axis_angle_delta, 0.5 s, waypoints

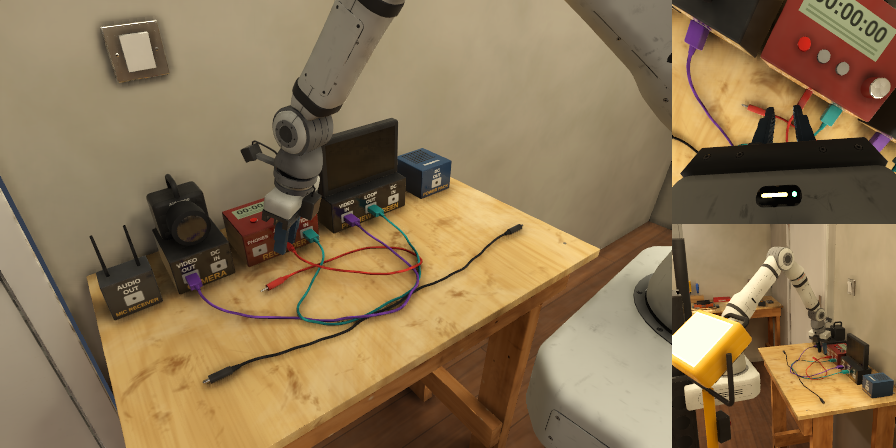R 610 219 63, 23 13 -96, 48 -88 0, 25. Base. Camera 36 528 500, 68 -50 -53, -62 -78 -6

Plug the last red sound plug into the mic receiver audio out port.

position: -1.7 2.3 -0.4; rotation: 0.00 0.00 1.00 38.7
base: 0.0 0.0 0.0
